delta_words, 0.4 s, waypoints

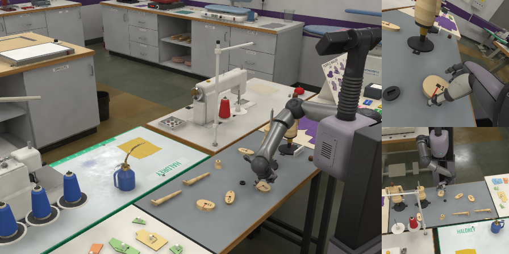R 326 995 1517, -19 91 38, 89 0 45, 51, tips 13 -4 105, 13 82 106, 5 37 62, -9 34 56. Base. Camera 1795, 0 43 90, 100 0 0

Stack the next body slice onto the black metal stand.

R right 1 down 26 away 1 ccw 1 close 4t500503500i500497500m500500500r500500501 B500500500
